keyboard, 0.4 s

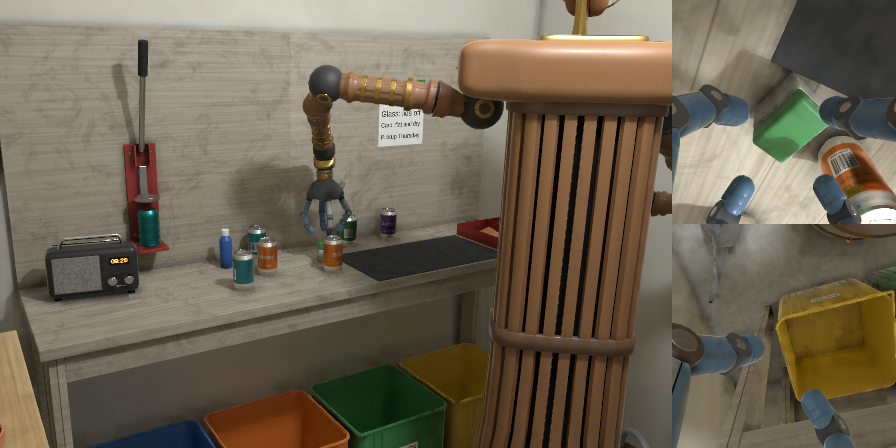R 822 742 2255, 0 100 0, -87 0 49, 50, tips 0 -35 179, 146 0 158, 0 35 179, -146 0 157. L -27 623 2255, 3 99 -10, 98 -1 20, 81, tips 0 50 179, 50 0 179, 0 -50 179, -50 0 179. Base. Camera 739, 0 26 97, 100 -1 0

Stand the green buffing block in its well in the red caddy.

R> x1 L> f8 w1 x1
